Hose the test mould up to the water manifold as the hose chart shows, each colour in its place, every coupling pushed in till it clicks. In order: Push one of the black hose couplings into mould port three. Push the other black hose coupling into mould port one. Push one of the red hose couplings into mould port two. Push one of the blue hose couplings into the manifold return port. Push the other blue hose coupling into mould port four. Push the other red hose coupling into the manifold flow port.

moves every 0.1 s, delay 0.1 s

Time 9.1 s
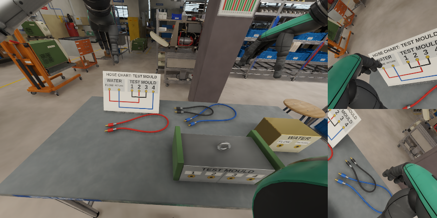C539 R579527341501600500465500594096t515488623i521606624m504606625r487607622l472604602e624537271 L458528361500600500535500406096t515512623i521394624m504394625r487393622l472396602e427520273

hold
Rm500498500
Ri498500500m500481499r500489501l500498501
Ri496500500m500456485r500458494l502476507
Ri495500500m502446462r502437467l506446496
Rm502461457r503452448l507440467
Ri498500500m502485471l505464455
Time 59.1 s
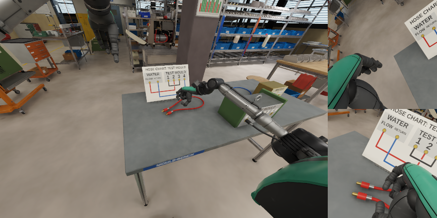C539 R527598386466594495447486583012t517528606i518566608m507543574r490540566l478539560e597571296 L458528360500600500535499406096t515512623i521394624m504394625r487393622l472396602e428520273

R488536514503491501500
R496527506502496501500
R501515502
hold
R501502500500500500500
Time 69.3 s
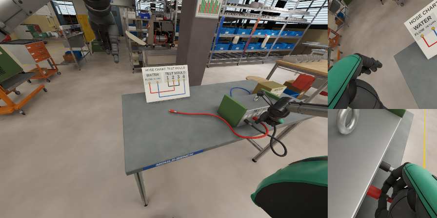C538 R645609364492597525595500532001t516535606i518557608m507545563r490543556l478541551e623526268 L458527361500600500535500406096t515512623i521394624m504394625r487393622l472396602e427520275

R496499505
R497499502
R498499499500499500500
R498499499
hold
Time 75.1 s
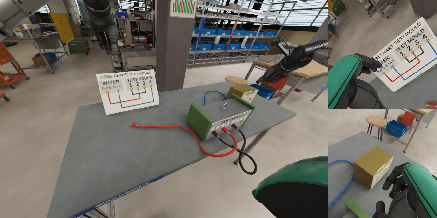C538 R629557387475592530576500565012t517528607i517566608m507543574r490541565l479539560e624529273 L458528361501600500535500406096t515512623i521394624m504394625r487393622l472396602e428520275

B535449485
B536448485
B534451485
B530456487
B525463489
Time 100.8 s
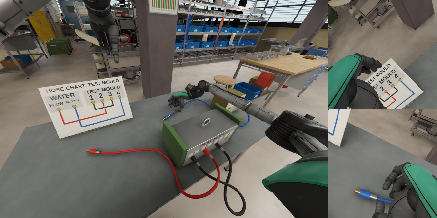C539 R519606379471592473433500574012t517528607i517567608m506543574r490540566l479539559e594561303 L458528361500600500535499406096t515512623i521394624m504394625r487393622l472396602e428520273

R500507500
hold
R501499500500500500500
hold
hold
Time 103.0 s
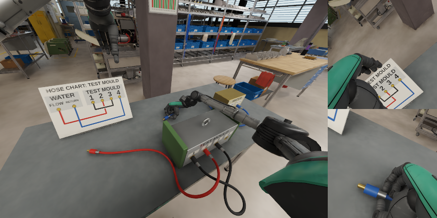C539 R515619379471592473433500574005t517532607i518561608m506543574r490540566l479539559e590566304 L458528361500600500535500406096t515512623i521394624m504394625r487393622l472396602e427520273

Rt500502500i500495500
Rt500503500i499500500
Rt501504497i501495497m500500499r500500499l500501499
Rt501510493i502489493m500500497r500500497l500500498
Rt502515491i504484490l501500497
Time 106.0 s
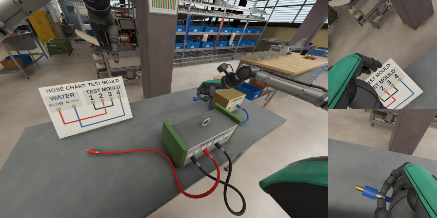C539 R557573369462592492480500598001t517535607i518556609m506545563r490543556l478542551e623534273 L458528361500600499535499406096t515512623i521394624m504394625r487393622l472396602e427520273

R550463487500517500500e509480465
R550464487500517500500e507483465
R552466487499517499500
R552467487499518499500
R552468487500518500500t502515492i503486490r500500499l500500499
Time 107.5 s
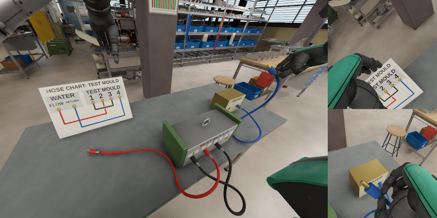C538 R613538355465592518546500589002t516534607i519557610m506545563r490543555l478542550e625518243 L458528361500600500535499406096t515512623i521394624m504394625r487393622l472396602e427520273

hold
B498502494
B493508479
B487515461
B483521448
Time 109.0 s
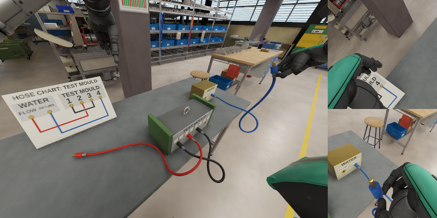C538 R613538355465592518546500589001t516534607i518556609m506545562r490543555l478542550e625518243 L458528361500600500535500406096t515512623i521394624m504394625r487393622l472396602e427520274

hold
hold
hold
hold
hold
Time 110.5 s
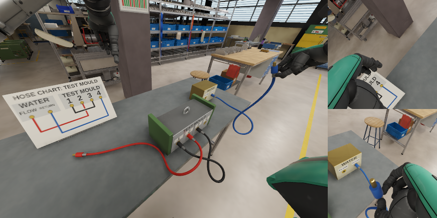C538 R613538355465592518546500589001t516534607i519556609m506545563r490543555l478542550e625518243 L458528361500600500535500406096t515512623i521394624m504394625r487393622l472396602e427520273

hold
hold
hold
hold
hold
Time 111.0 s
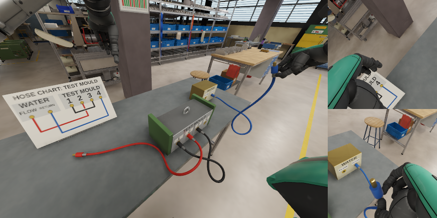C538 R613538355465592518546500589001t516534607i519556609m506545563r490543555l478542550e625518243 L458528361500600500535500406096t515512623i521394624m504394625r487393622l472396602e427520273

R497506499500501500500
R492514499500502500500
R484527496498504501500
R477539493495506503500
R471549490491508506500
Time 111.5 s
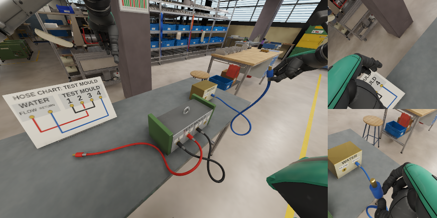C538 R610544355465592518548501588001t516534607i519556609m506545563r490543555l478542550e625517242 L458528361500600500535500406096t515512623i521394624m504394625r487393622l472396602e427520273

R468551488487509509500t501512493i502489494l501500501
R467550487483509512500t501514492i503488493
R469547487480509514500t501515491i503486491
R472542487478508516500t502517489i504484489
R475537488478507518500t503518488i504483488
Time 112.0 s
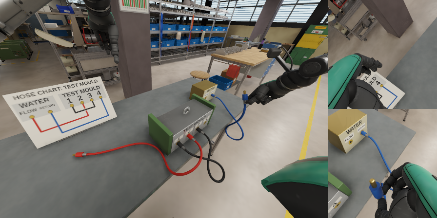C538 R592572348449586500559535573001t515535607i518556609m506545563r490543556l478542551e625517249 L458528361500600500535500406096t515512623i521394624m504394625r487393622l472396602e427520273

R476535489479507518500t503519488i504482487
R475536489482507517500
R473541489487508513500t502517490i503484489
R471546489492508508500t502518488i503483488
R476546491495508504500i503482487
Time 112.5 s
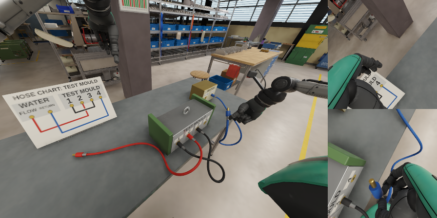C539 R578591342427566484552570550001t515535607i519556610m506545563r490543556l478542551e625523258 L458528361500600500535500406096t515512623i521394624m504394625r487393622l472396602e427520273

R484541495497507503500t503518488
R494529500498505502500
R501517502499502502500
R503507502
Rt502514491i502486490
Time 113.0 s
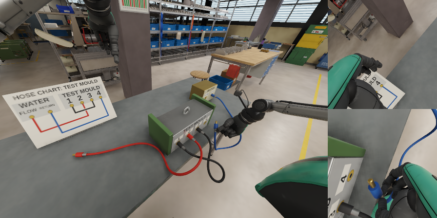C539 R572607341422562487552574542001t515535607i519556610m506545563r490543556l478542551e625526262 L458528361500600500535500406096t515512623i521394624m504394625r487393622l472396602e427520273

Rt501510494i501490494m500500499l500500499
Rt501509495
hold
hold
Rt503506498i501494497m500500501l500500501
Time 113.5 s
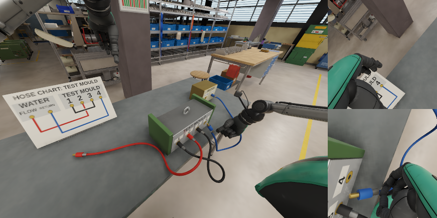C538 R572607341422562487552574542000t515540604i520550606m506545562r490543555l478542550e625526263 L458528361500600500535500406096t515512623i521394624m504394625r487393622l472396602e427520273

Rt503508497i501493496
Rt503510495i502491494
R499500500499500499500t503512494i502489493
R496501502497496498500t503513493i501487492
R495502503497495497500t504514492i503486491m500500499l501500499
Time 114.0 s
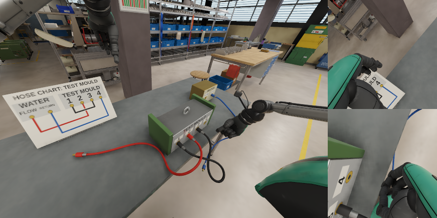C538 R572607341423562486552574542000t516541605i520550607m506545563r490543555l478542551e625527264 L458528361500600500535500406096t515512623i521394624m504394625r487393622l472396602e427520274

R496501502t503510495i502491494m500501497r500501498l500501498
Rt502505497i501496496
Rt502500499i501501499
Rt502500500m500499503r500500502l501499502
Rm500498505r500499504l501498503
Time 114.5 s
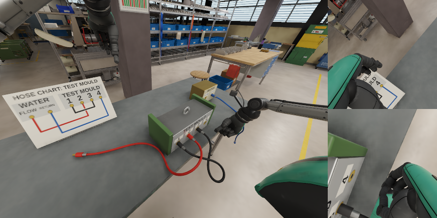C538 R571608342425564482552574542000t516540605i520551607m506546560r490544554l477543549e625528265 L458528361500600500535500406096t515512623i521394624m504394625r487393622l472396602e427520273

Rm500498505r500498504l501498504
Rm500499504r500499503
Rm500500503r500499502l501499502
Rm500500502r500500502
hold
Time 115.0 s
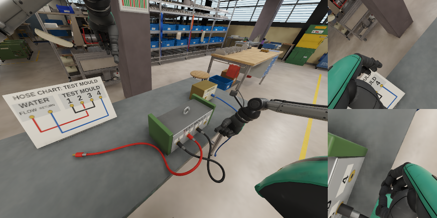C538 R571608342425564482552574542000t517540605i520551607m506544567r490542559l479540554e625528265 L458528361500600500535500406096t515512623i521394624m504394625r487393622l472396602e427520273

Rl500500501
hold
hold
hold
hold
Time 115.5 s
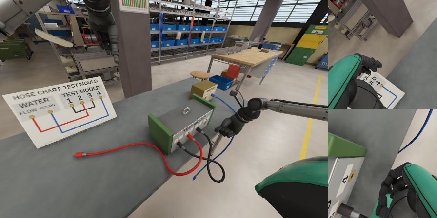C538 R571608342425564482552574542000t517540605i520551607m506544568r490542560l478540555e625528265 L458528361500600500535500406096t515512623i521394624m504394625r487393622l472396602e427520273

Rt501502500
hold
Ri500498500
hold
hold
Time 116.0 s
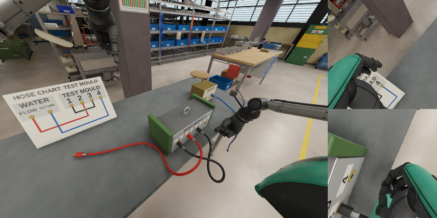C538 R571608342425564482552574542000t517540606i520552608m506544568r490542560l478540555e625528265 L458528361500600500535500406096t515512623i521394624m504394625r487393622l472396602e427520273

hold
hold
hold
hold
hold
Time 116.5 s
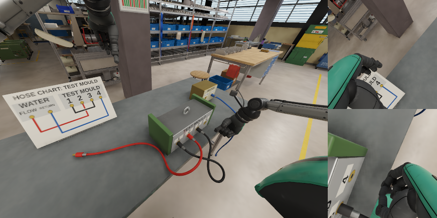C538 R571608342425564482552574542000t517540606i520551608m506544568r490542560l478540555e625528265 L458528361500600500535500406096t515512623i521394624m504394625r487393622l472396602e427520273

hold
hold
Rt501501499
hold
Ri500499499
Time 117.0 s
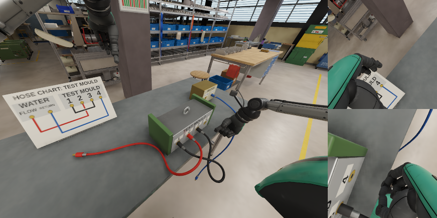C538 R571608342425564482552574542000t517540606i520551608m506544568r490542560l478540555e625528265 L458528361500600500535500406096t515512623i521394624m504394625r487393622l472396602e427520273

hold
hold
Ri500499499
hold
hold
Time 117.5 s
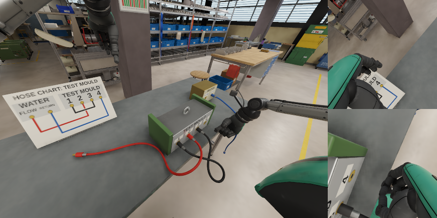C538 R571608342425564482552574542000t517540605i520551608m506544568r490542560l478540555e625528265 L458528361500600500535500406096t515512623i521394624m504394625r487393622l472396602e427520273

hold
hold
hold
hold
hold
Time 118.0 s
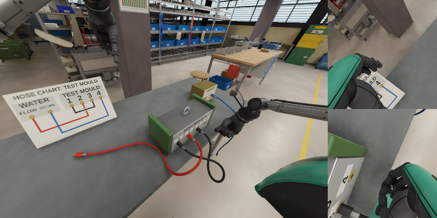C538 R571608342425564482552574542000t517540605i520551608m506544568r490542560l478540555e625528265 L458528361500600500535500406096t515512623i521394624m504394625r487393622l472396602e427520273

hold
hold
hold
hold
hold
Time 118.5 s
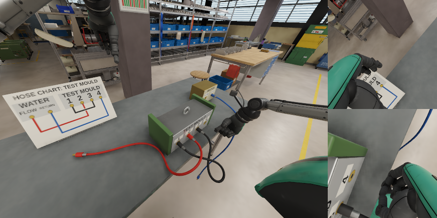C538 R571608342425564482552574542000t517540605i520551608m506544568r490542560l478540555e625528265 L458528361500600500535500406096t515512623i521394624m504394625r487393622l472396602e427520273

hold
hold
hold
hold
hold
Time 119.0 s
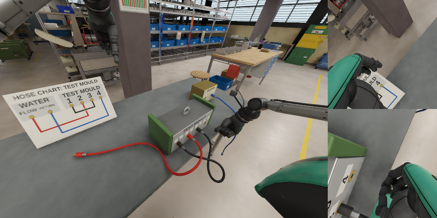C538 R571608342425564482552574542000t517540605i520551608m506544568r490542560l478540555e625528265 L458528361500600500535500406096t515512623i521394624m504394625r487393622l472396602e427520273

Ri500498499
hold
hold
hold
hold
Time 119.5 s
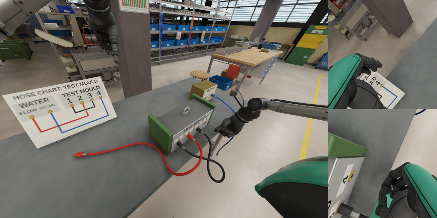C538 R571608342425564482552574542000t517540605i520551608m506544568r490542560l478540555e625528265 L458528361500600500535500406096t515512623i521394624m504394625r487393622l472396602e427520273

hold
Ri500499499
hold
hold
hold
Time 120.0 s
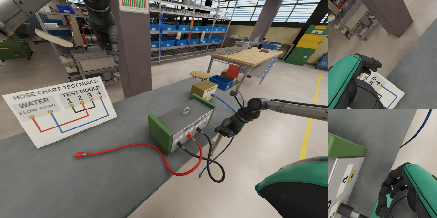C538 R571608342425564482552574542000t517540605i520551607m506544568r490542560l478540555e625528265 L458528361500600500535500406096t515512623i521394624m504394625r487393622l472396602e427520273

hold
hold
hold
hold
hold
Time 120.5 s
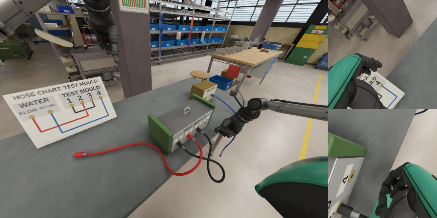C538 R571608342425564482552574542000t517540605i520551607m506544568r490542560l478540555e625528265 L458528361500600500535500406096t515512623i521394624m504394625r487393622l472396602e427520273

hold
hold
hold
hold
hold
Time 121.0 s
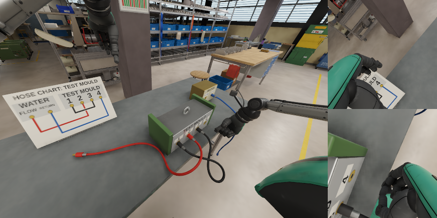C538 R571608342425564482552574542000t517540605i520551607m506544568r490542560l478540555e625528265 L458528361500600500535500406096t515512623i521394624m504394625r487393622l472396602e427520273

hold
hold
hold
hold
hold
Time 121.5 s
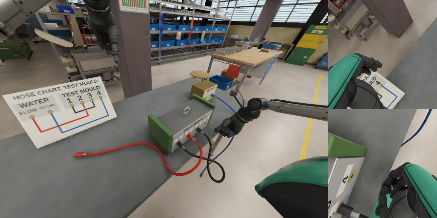C538 R571608342425564482552574542000t517540605i520551607m506544568r490542560l478540555e625528265 L458528361500600500535500406096t515512623i521394624m504394625r487393622l472396602e427520273

hold
hold
hold
hold
hold
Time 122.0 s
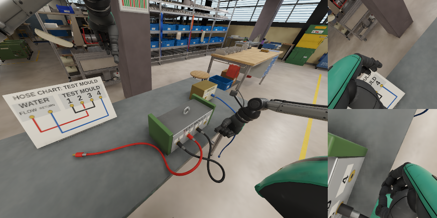C538 R571608342425564482552574542000t517540605i520551607m506544568r490542560l478540555e625528265 L458528361500600500535500406096t515512623i521394624m504394625r487393622l472396602e427520273

hold
hold
hold
hold
hold
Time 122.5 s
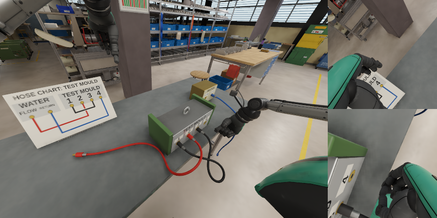C538 R571608342425564482552574542000t517540605i520551607m506544568r490542560l478540555e625528265 L458528361500600500535500406096t515512623i521394624m504394625r487393622l472396602e427520273

hold
hold
hold
hold
hold
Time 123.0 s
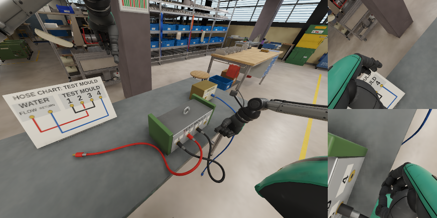C538 R571608342425564482552574542000t517540605i520551607m506544568r490542560l478540555e625528265 L458528361500600500535500406096t515512623i521394624m504394625r487393622l472396602e427520273

hold
hold
hold
hold
hold
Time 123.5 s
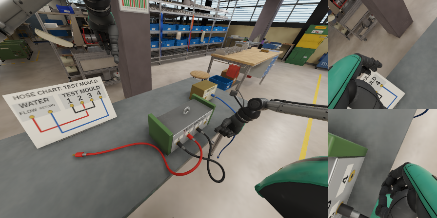C538 R571608342425564482552574542000t517540605i520551607m506544568r490542560l478540555e625528265 L458528361500600500535500406096t515512623i521394624m504394625r487393622l472396602e427520273

hold
hold
hold
hold
hold
